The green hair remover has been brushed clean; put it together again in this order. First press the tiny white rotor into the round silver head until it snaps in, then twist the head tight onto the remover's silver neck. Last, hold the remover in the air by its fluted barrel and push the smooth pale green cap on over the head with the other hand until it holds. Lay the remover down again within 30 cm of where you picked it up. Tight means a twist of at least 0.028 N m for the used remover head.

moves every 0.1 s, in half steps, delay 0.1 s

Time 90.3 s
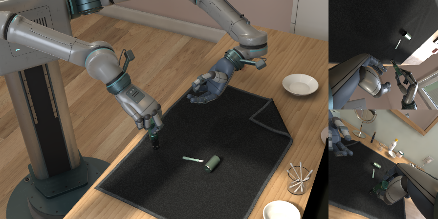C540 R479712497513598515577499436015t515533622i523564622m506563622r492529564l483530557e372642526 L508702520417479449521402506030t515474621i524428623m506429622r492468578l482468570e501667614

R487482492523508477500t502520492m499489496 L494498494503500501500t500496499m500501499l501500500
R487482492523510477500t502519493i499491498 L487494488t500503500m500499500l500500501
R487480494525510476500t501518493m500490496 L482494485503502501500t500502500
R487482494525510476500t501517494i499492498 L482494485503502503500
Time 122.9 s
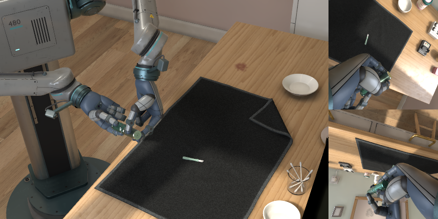C540 R459705489558469425554584507015t515533622i525564623m506563623r492529564l483531557e341672504 L468698476440545434447416490016t514469622i523438623m507437622r492471565l483469556e471629587

L501500502m498514493
Rt501514495i498493498m500492497 L499500504i498512497m498514494
Rt500504499i499498500m500498500 L499500503t503474488i499510497m499512494
Rt500499500i500501500m500502500r500500501l500501500 Lt503475490i499509498m500511495
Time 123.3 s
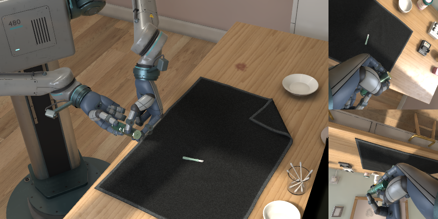C540 R459705489558469425554584507015t515533622i524564623m506563623r492529564l483531557e341672504 L468698476440545433447416490016t514469622i523439623m505438622r492471565l483469556e471629587

Rt500497500i501503500m500504500r500500501l500501500 Lt503477491
Rt500494500i501505500m500505500l500500501 Lt503478491i499508498m500510496
Rt500491499i500508500m500507500r499501506l500499505
Rt500494499i499507500m500504499r499501507l500500509 Lt503479492i499507498
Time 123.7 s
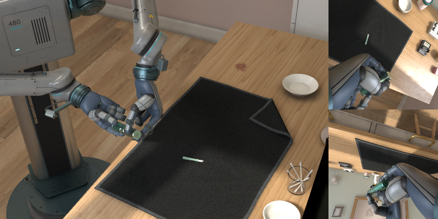C540 R459705489558469425554584507027t515527623i525570623m506569623r492529566l482531558e341672504 L468699476440545433447416490016t514469622i523439623m507437622r492471565l483469556e470629587

Rt500498499i499502500m500502499r499501505l500500506
Rt500494500i499504500m500505500r500501503l500500506
Rt500495500r500501503l500500505
Rr500501503
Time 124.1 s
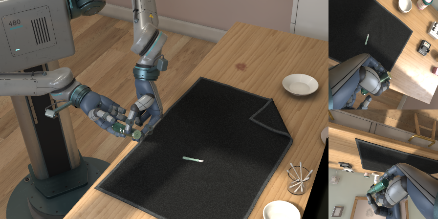C540 R459705489558469425554584507039t515521622i524575623m506574623r492531573l482530566e341672504 L468699476440545433447416490017t514469622i523438623m507437622r492471565l483469556e470629587

Ri500501500m500502500r500501503
R497502503r500500502l501501502 L501498497t503478491i499508498m499511495
R485508518r500500502 L510494488e507510491
R469512532l500501502 L522492479501500497500t504477491m499512495e507518485
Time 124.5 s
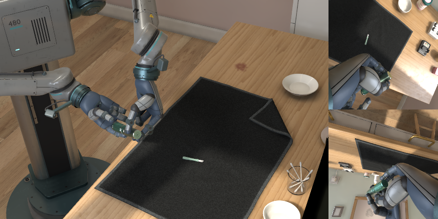C540 R458706491558469425554584507042t515519622i524576623m506576623r492531577l482531569e341672504 L469698475440545433447416490017t514469622i523438623m507437622r492471565l483469556e471630587

R456510537 L539496486505504492500t504476490i499510497m499513494
R448504532 L547502496509510484500t504473488i499512496m498515493
R439496520l500501501 L553506511513514478500t504472488
R439488507 L548512521515514476500t504471487i498513497m499516493
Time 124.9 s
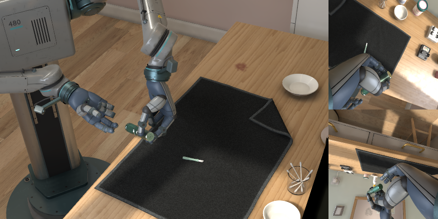C540 R447707498558469425554584507042t515519622i524576623m506576623r492531578l482532570e332671504 L479699474442555440438422489016t515469622i524438622m505437622r492471565l483469556e471633583

R441484502 L547514525515514476500
R448486502 L547516525515514476500t504471486
R458490500 L548516527516514475500
R471492498 L547514525516514475500t504473488i499510497m498514493
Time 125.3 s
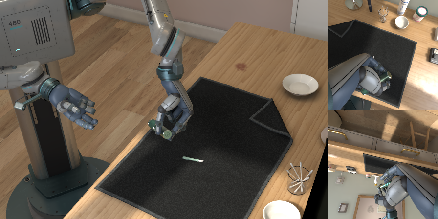C540 R436704498558469425554584507042t515519622i524576623m506576623r492531578l482532570e322670505 L488702479447569452425435489016t515469622i523439623m508437622r492471565l483469556e471633582

R485494499 L547516525516514473500t504476490i499509498m498513494
L547516525514516474500t503478491i499508498m498512495
L547516523515516476500t503479492i499507498m499511495e503504497
L547516525515514476500t503480493i499506499m499510496
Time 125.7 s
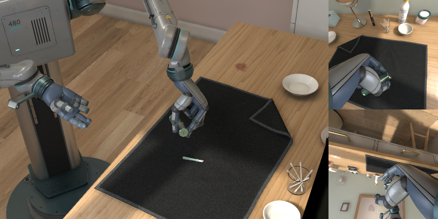C540 R433703498558469425554584507042t515519622i524576623m506576623r492531578l482532570e318670506 L500707486458585468412454493016t515469622i524438623m507437622r492471565l483469556e470634580

L546516526516514475500t502481493
L543516525516514475500m499509496
L545516524515514476500
L545516524515516476500t503479492i499507498m499510495
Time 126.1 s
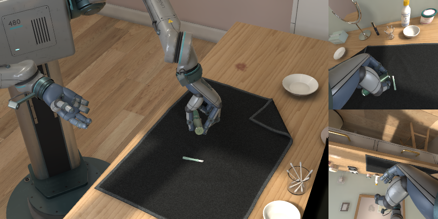C540 R433703498558469425554584507042t515519622i524576623m506576623r492531578l482532570e318670506 L511711492472594482404472499017t515469622i524438623m506437622r492471565l483469556e469634579

L546518526514516474500t503478491i499508498m499511495
L544518527514514474500t503477491i498509498m499512495
L543518525515514476500t503473488i498512497m499514494e498504494
L540520522513512478500t503471486i498514496m499515493e500508494
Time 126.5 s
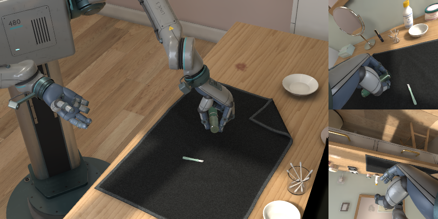C540 R433703498558469425554584507042t515519622i524576623m506576623r492531578l482532570e318670506 L522715498490599494401490508016t516469622i523437623m506437622r492471565l483469556e468635577

L530536519511510483500m500515493e498510488
R500500500 L519546510507506489500t503472487i498513496e498514482
L510544505e498516484
L502534499501500497500e500514487
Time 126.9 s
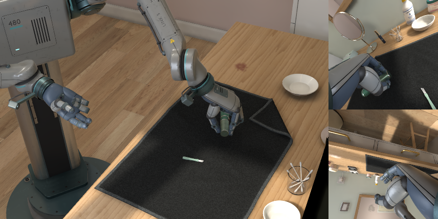C540 R433703498558469425554584507042t515519622i524576623m506576623r492531578l482532570e318670506 L527724501498600500401498512016t516468622i524438623m507437622r492471565l483469556e468638574

L498518501
hold
Lt502473488i498512497m498514494
hold
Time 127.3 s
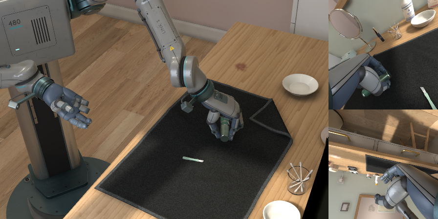C540 R433703498558469425554584507042t515519622i524576623m506576623r492531578l482532570e318670506 L527726501499600500401499512016t516468622i524438623m507437622r492471565l483469556e468638573

hold
Lt502474489
Lt501475489m500513494
L500500500
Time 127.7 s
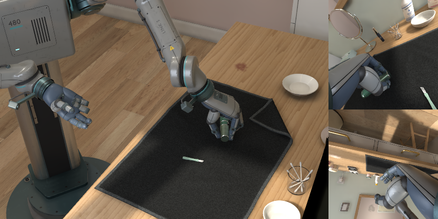C540 R433703498558469425554584507042t515519622i524576623m506576623r492531578l482532570e318670506 L527726501499600500401499512016t516468622i523437623m505437622r492471565l483469556e468638573

L500504500504500499500t501476490i499511497m501512495
L499508498506502500500t501477490
L499510498
L502512499502500499500
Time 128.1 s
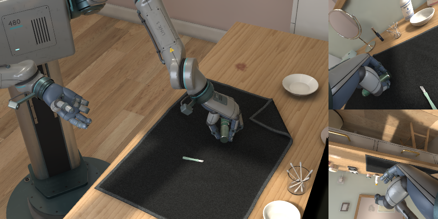C540 R433703498558469425554584507042t515519622i524576623m506576623r492531578l482532570e318670506 L527728500499600503401498513016t515468622i524438623m507437623r492471565l483469556e468640572

L501512502
L500510500t502476490m498513494
L500510500
L500510500
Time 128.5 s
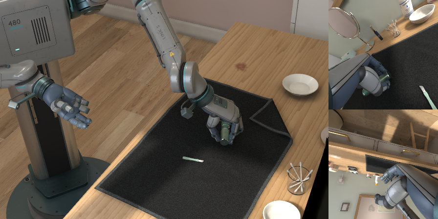C540 R433703498558469425554584507042t515519622i524576623m506576623r492531578l482532570e318670506 L527730500499600503401499513016t515468622i524438623m506437623r492471565l483469556e468641571

L500510500t502475489m500514493
L500510500
L500506500
L498506501t502474488i498511497
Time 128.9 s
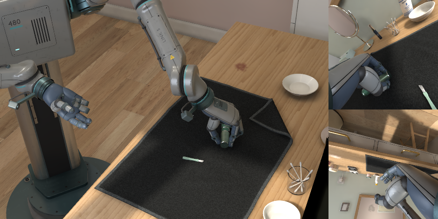C540 R433703498558469425554584507042t515519622i524576623m506576623r492531578l482532570e318670506 L527732501499600503401499513016t515468622i524438623m507437622r492471565l483469556e468642570

L498506501
L500504500
L500504500m498515493
L500504500
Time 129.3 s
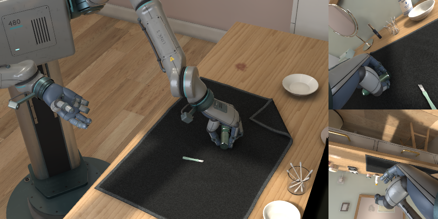C540 R433703498558469425554584507042t515519622i524576623m506576623r492531578l482532570e318670506 L527734501499600503401499513016t515468622i524438623m507437622r492471565l483469556e468643570

L500504500
hold
L500504500t503473488i498515496m499514495
hold
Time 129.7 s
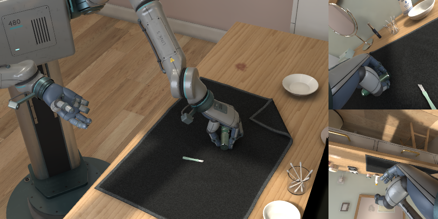C540 R433703498558469425554584507042t515519622i524576623m506576623r492531578l482532570e318670506 L527734501499600503401499513016t515468622i524438623m506437622r492471565l483469556e468643570

L500504500
L500500500t503474489i498514496
hold
hold
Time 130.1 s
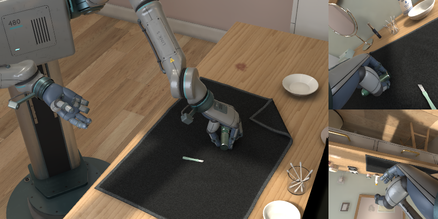C540 R433703498558469425554584507042t515519622i524576623m506576623r492531578l482532570e318670506 L527734501499600503401499513016t515469622i524438623m506437623r492471565l483469556e468643570

hold
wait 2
Lt503475490i498513497m500512495l500500501
L500498500t502486495i499505499m500505498r500500503l501501504
Lt500501499i500494500m500495499r499499506l500500510
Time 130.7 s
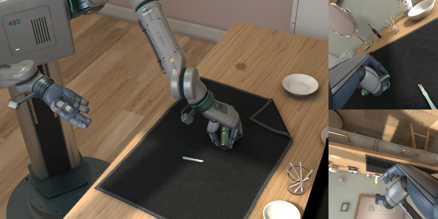C540 R433703498558469425554584507042t515519622i524576623m506576623r492531578l482532570e318670506 L527734501499600503401499513016t515469622i524438623m507437623r492472565l483469557e468643570

Lt500508500i500490500m500490500r499497512l499499513
Lt500510500i500488500m500490500l499498510
L500498500m500492500r500498506
L500484500t500504500i500496500m500497500
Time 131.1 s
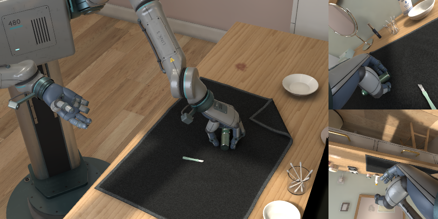C540 R433703498558469425554584507042t515519622i524576623m506576623r492531578l482532570e318670506 L527734501499600503401499513036t515477622i524427623m506427623r491469577l482468569e468643570

L498466501l500499502
L496446501500502500500i500501500m500501500
L492434507500508500500t500506500i500495500m500495500
L481436518500518500500i500494500m500494500
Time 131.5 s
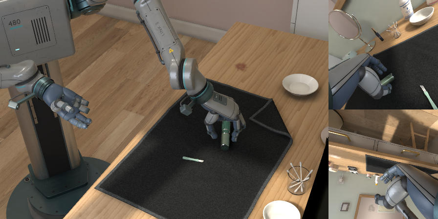C540 R433703498558469425554584507042t515519622i524576623m506576623r492531578l482532570e318670506 L526723501500600503401499515039t515479622i524425623m506426623r492468578l482467570e466637574

L470448528498526501500t500506500e498444560
L465456532498530501500e502446570
L465460532499530503500
L467464531499530503500
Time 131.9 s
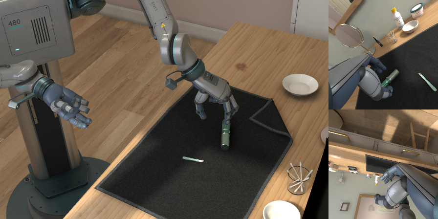C540 R433703498558469425554584507042t515519622i524576623m506576623r492531578l482532570e318670506 L519713508500600502407499536050t515485622i524420623m506420623r492468578l482467570e466625588

L469466531498528501500
L473470527498524501500
L476474522500522500500
L480480516500516500500
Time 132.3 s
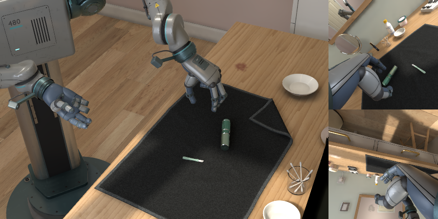C540 R433703498558469425554584507042t515519622i524576623m506576623r492531578l482532570e318670506 L513706514501600500415500553050t515485622i524420623m506420623r492468578l482467570e466620600

L487484511499512503500
L494492506
L499498503500502500500
hold
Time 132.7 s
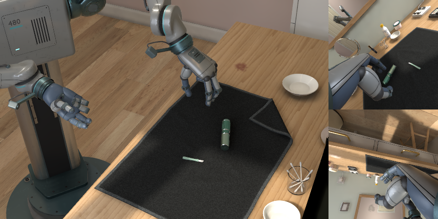C540 R433703498558469425554584507042t515519622i524576623m506576623r492531578l482532570e318670506 L511704515500600500419500558050t515485622i524420623m506420623r492468578l482467570e467619605

hold
hold
hold
hold
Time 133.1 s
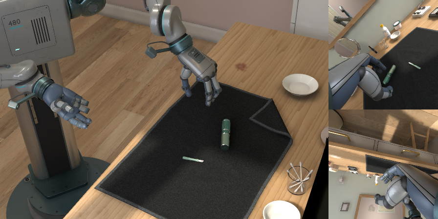C540 R433703498558469425554584507042t515519622i524576623m506576623r492531578l482532570e318670506 L511704515500600500419500558050t515485622i524420623m506420623r492468578l482467570e467619605

hold
hold
hold
hold
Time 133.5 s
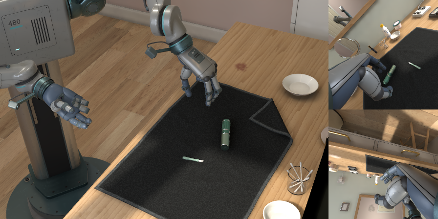C540 R433703498558469425554584507042t515519622i524576623m506576623r492531578l482532570e318670506 L511704515500600500419500558050t515485622i524420623m506420623r492468578l482467570e467619605

done
